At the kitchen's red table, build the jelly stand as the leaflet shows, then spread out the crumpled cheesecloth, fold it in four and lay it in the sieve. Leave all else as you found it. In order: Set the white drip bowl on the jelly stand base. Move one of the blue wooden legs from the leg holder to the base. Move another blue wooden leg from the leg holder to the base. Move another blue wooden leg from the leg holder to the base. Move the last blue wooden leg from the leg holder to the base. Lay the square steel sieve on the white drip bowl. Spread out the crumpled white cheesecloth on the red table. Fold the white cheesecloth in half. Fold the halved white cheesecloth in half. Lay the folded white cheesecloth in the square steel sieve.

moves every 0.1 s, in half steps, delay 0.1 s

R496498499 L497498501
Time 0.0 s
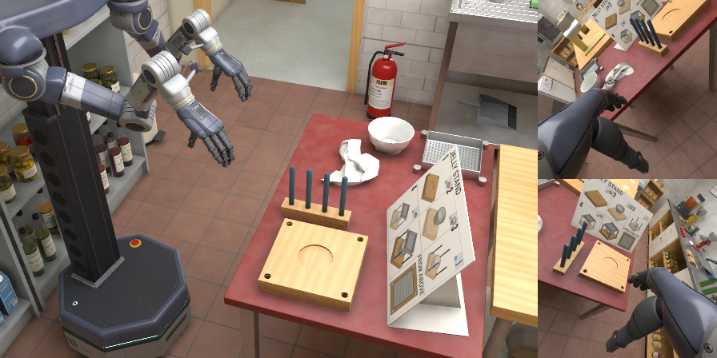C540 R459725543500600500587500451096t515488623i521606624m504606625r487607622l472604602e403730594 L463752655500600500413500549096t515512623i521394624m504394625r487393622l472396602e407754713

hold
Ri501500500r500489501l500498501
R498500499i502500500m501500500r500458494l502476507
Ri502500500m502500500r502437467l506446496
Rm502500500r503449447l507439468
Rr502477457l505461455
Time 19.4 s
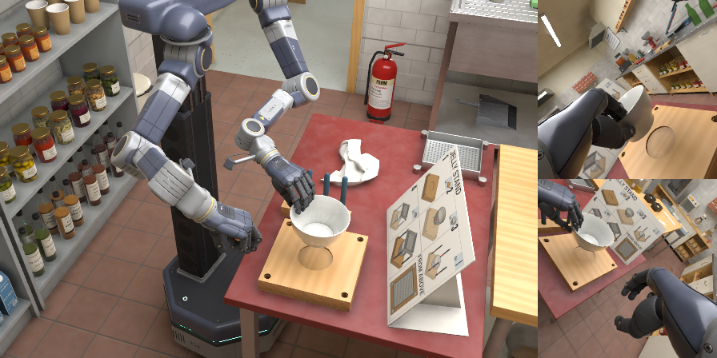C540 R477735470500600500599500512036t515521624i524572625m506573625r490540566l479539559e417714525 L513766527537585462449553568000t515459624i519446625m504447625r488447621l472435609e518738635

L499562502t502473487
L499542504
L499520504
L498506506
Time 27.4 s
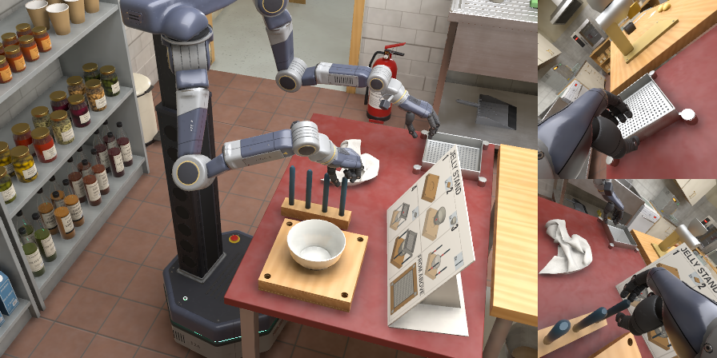C540 R546764557510599505589489545023t515528624i524566625m506566625r490540566l479539559e446741541 L620782639525596492408526530032t515477624i521429625m505430625r488429621l472427609e514753686

R499516502t500504500i500496500m500496500
Rt500504500i500496500m500496500
Rt500504500i500496500m500496500
Rt500504500i500495500m500496500
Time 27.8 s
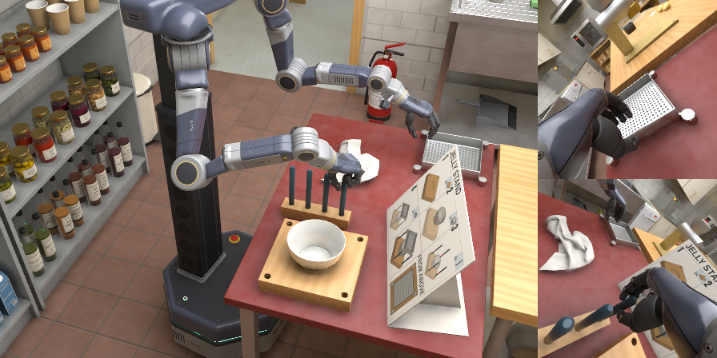C540 R547766558511599505589488545013t515533624i524561625m506562625r490540566l479539559e446741542 L620782639525597492408526530032t515477624i521429625m505430625r488429621l472427609e514753686

Rt500504500i500495500m500496500
Rt499500500i500495500m500495500
Rt500504498i499499499m500499499r500500499
R497498501t501511496i499497498m500497498r500500498l500500498
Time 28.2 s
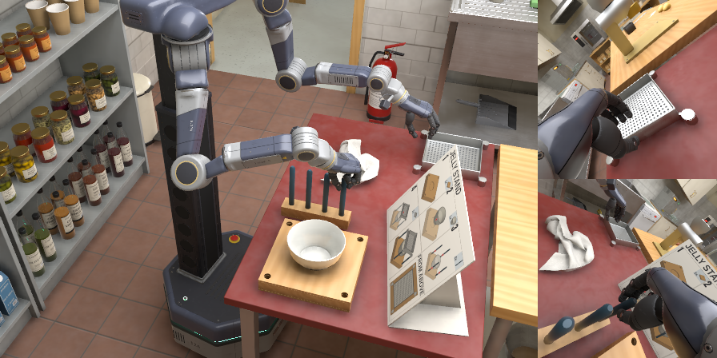C540 R547766558511599505589488545010t515533625i524557626m506558625r490540566l479539559e446741542 L620782639525596492408526530032t515477624i521429625m505430625r488429621l472427609e514753686

R497484501t502519494i498495498m500495497r500500497
R497464501t502518494i498492497m500493497r500500497l500500497
R499442502t501516495r500500497
R499422502r500500497l501501498
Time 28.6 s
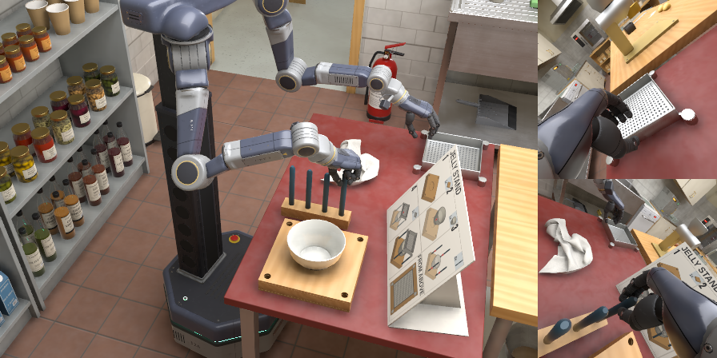C540 R546759557511599505589488545007t516537624i523559625m506559625r490540563l479539556e447739539 L620782639525596492408526530032t515477624i521429625m505430625r488429621l472427609e514753686

R499408497t501515495r500500497l501501498
R498404489500502500500r500500497l501501498e527452453
R495418461500504500500e515452457
R493440432502506501500r500501497l500500498e504460466
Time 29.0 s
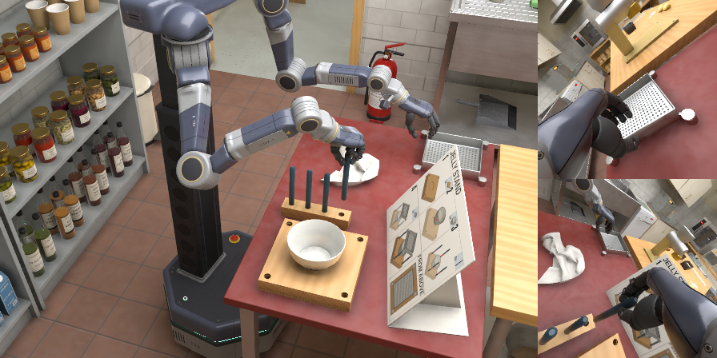C540 R546739553511599504589489543008t516536624i523558625m506559625r490540560l479540554e452730530 L620782639525596492408526530032t515477624i521429625m505430625r488429621l472427609e514753686

R490466411503510499500e491474477
R490488401500510500500e485482483
R489498398500510500500r500501499l500501499e487484487
R489498398500510500500e490482486
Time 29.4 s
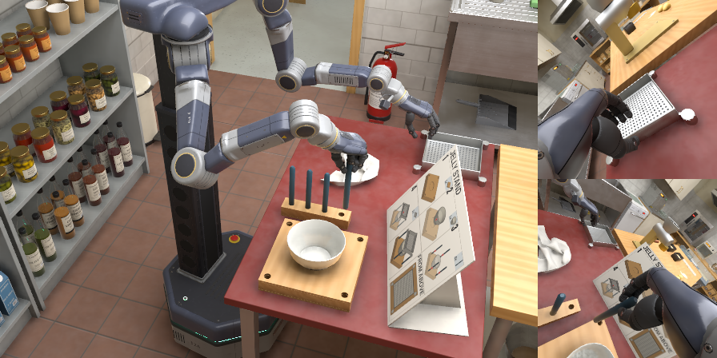C540 R545735532511599505592488537008t516536624i523558625m506559625r490541557l479541552e450725526 L620782639525596492408526530032t515477624i521429625m505430625r488429621l472427609e514753686

R489500398498512499500e493480486
R491500399498512499500i499492497r499501499l500501499
R491498399500510500500
R491498399499510502500
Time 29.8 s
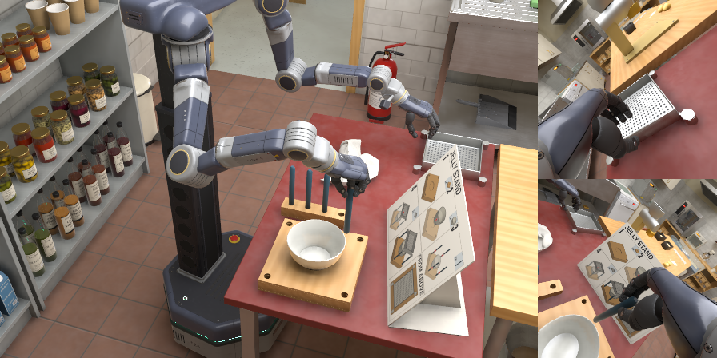C540 R543735509511599504595488529007t516536624i524558625m506559625r490542556l478542551e449720523 L620782639525596492408526530032t515477624i521429625m505430625r488429621l472427609e514753686

R491498399497510501500
R492502402498510499500
R491524417498510499500e512478489
R493550435498508499500e509492497
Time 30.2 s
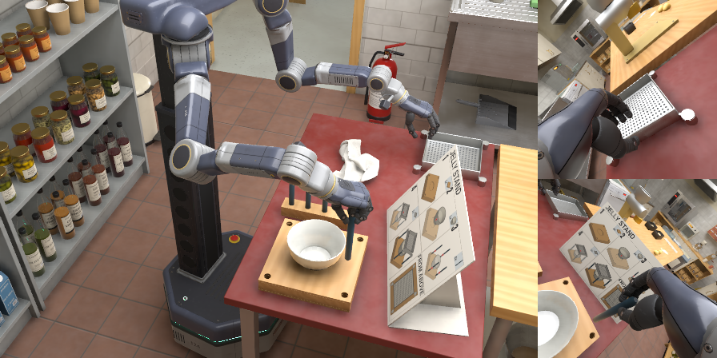C540 R542738488511599503597488522007t516536624i524558625m506559625r490542556l478542551e452714520 L620782639525596492408526530032t515477624i521429625m505430625r488429621l472427609e514753686

R496566463
R497570491
R498558503
R499538504
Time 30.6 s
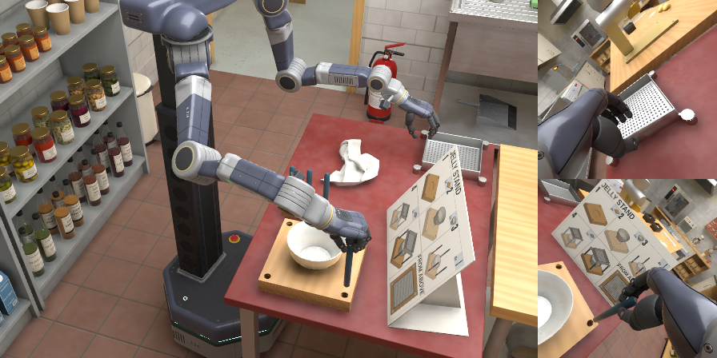C540 R541751483512599503597488520007t516536624i524558625m506559625r490542556l478542551e453717521 L620782639525596492408526530032t515477624i521429625m505430625r488429621l472427609e514753686

R499518504
hold
hold
hold
hold
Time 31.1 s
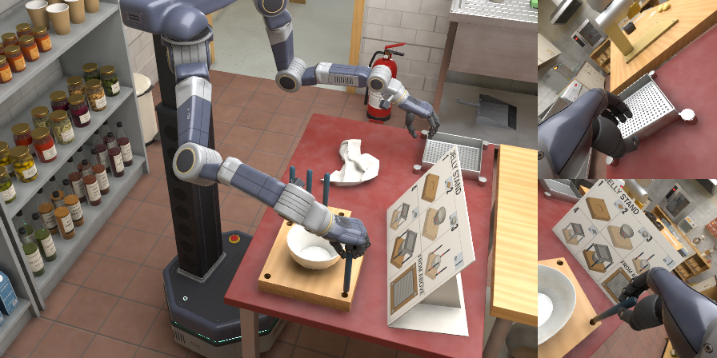C540 R541754483512599502597488520007t516536624i524558625m506559625r490542556l478542551e453719523 L620782639525596492408526530032t515477624i521429625m505430625r488429621l472427609e514753686

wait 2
R499496504
Rm499492496r500501499
R498498503
hold
R499500502
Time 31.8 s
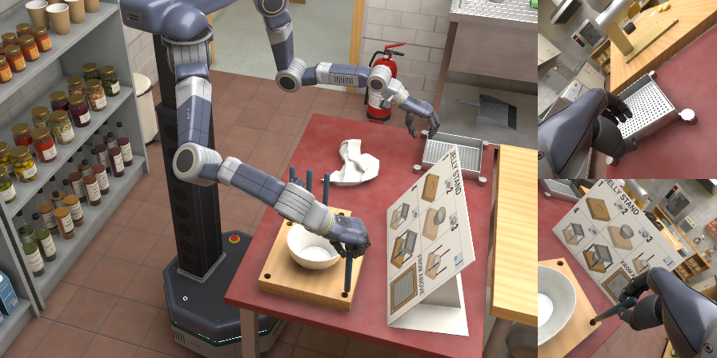C540 R541754483512599502597488520007t516536624i524558625m505559624r490543556l478542551e452720523 L620782639525596492408526530032t515477624i521429625m505430625r488429621l472427609e514753686

R498508503498500503500
R498518506495500504500
R498526506
R498528503
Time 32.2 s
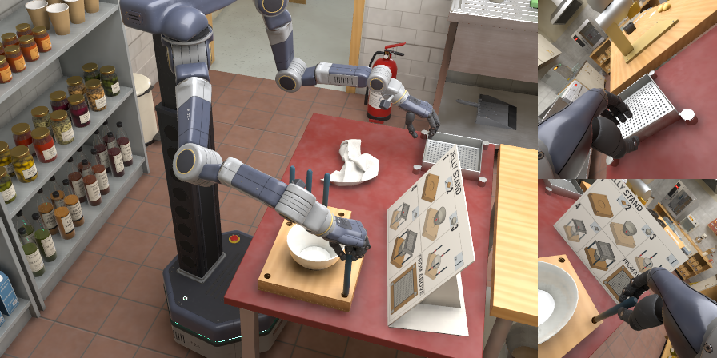C540 R541758484510599500597490521007t516536624i524558625m505559624r490543556l478542551e452721523 L620782639525596492408526530032t515477624i521429625m505430625r488429621l472427609e514753686

R499528502
R499528502
R499526502
R499522502
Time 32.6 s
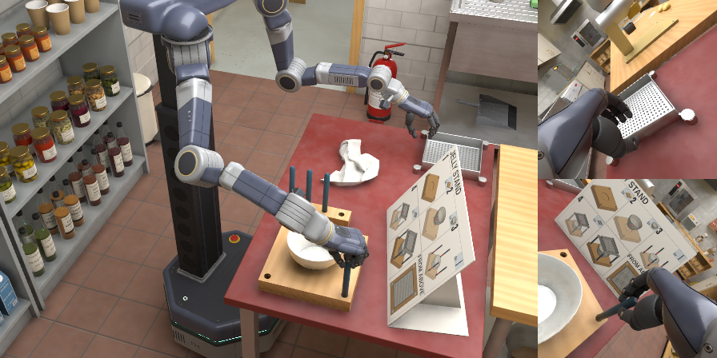C540 R541765484510599500597490520007t516536624i524558625m505559624r490543556l478542551e453723525 L620782639525596492408526530032t515477624i521429625m505430625r488429621l472427609e514753686

R498512503
hold
hold
hold
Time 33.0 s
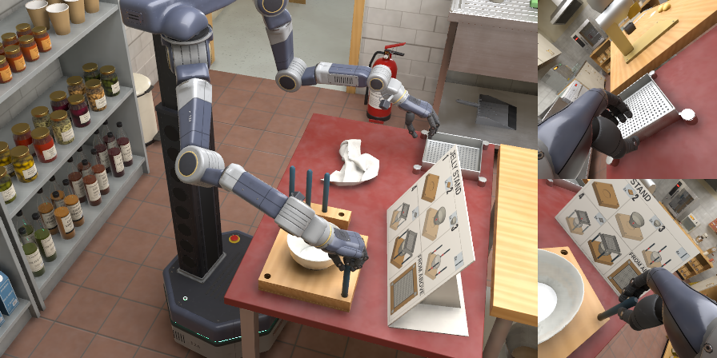C540 R541766484510599500597490521007t516537624i524558625m505559624r490543556l478542551e453724525 L620782639525596492408526530032t515477624i521429625m505430625r488429621l472427609e514753686

R499500502t500511496i499495498m500494497
R499498502t500504499i500498499m500498499
R499496502t500499500i500501500m500501500
R499492502t500498500i500502500m500502500
R498476503t500497500i500503500m500503500e497488491
R497458505t500496500i500504500m500504500
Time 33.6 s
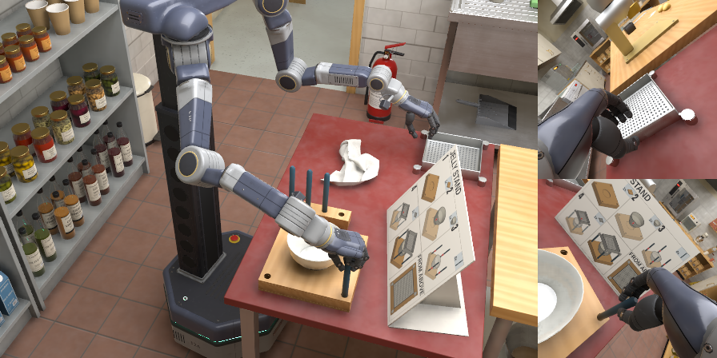C540 R541765484510600500597490520011t515534624i524560625m505561625r490543556l478542551e453723525 L620782639525596492408526530032t515477624i521429625m505430625r488429621l472427609e514753686

R495438514t500488500i500512500m500512500r500499504l501498503
R497428529500498500500m501509500l500499503
R495450564500494500500i499508500r500498507l500499504
R492482596502490501500r500499503l500499502
